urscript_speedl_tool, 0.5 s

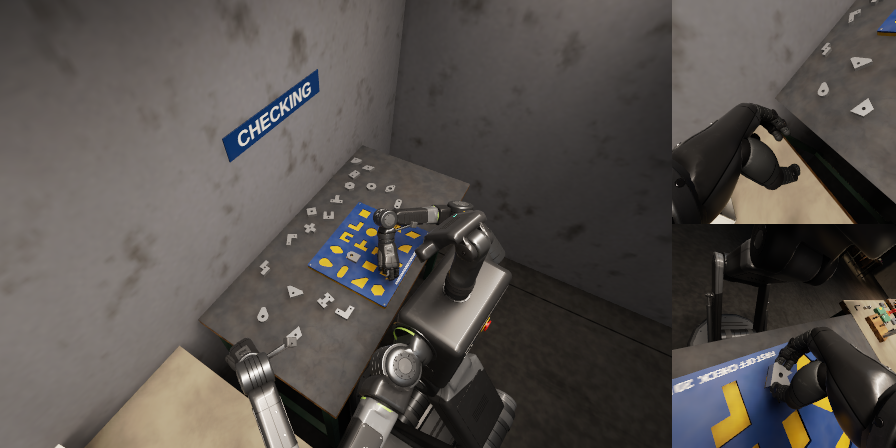R 176 1157 744, 0 100 0, 11 0 -99, 23, tips 15 26 124, 24 64 125, 7 64 126, -10 43 56, -22 41 51. L -251 983 348, 0 100 0, 63 0 -78, 44, tips 15 -17 124, 24 -76 125, 7 -76 125, -10 -40 66, -21 -39 59. Base. Camera 2050, -2 76 65, 100 3 0

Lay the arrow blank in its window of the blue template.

speedl(in_tool([-0.004, 0.000, 0.009, -0.03, -0.05, 0.01]), a=5) # right
rq_move(233) # right
set_thumb([0.000, -0.002, 0.001]) # right
set_index([0.000, 0.000, 0.000]) # right
set_middle([0.000, 0.000, 0.000]) # right
set_ring([0.000, 0.000, 0.000]) # right
set_little([0.000, 0.000, 0.000]) # right
speedl(in_tool([0.000, 0.000, 0.000, 0.00, 0.00, 0.00]), a=5) # left
rq_move(140) # left
set_thumb([0.000, 0.000, 0.000]) # left
set_index([0.000, 0.000, 0.000]) # left
set_middle([0.000, 0.000, 0.000]) # left
set_ring([0.000, 0.000, 0.000]) # left
set_little([0.000, 0.000, 0.000]) # left
set_base([0.000, 0.000, 0.000])
